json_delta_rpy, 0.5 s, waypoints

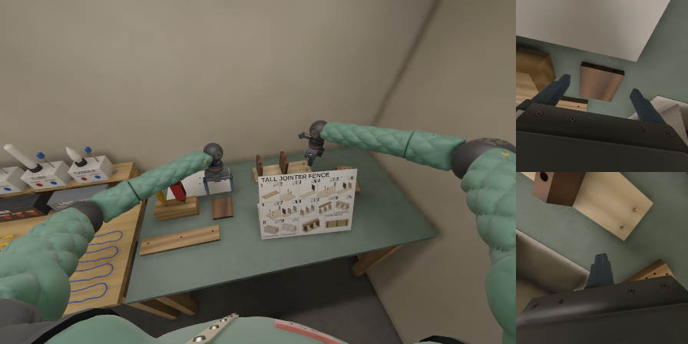R 879 -220 139, 0 0 -100, 87 -49 0, 0. L 720 234 77, -31 -7 -95, 23 -97 0, 109. Base. Camera 148 5 859, 67 4 -74, 7 -100 0

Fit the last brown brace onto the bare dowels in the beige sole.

{"right": {"position": {"x": -1.1, "y": 0.5, "z": 0.7}}, "left": {"position": {"x": -52.3, "y": -11.9, "z": -26.4}, "rotation": {"roll": 4.2, "pitch": -16.7, "yaw": -0.6}}, "base": {"forward": 0.1, "left": 0.0, "turn_left": 0.0}}
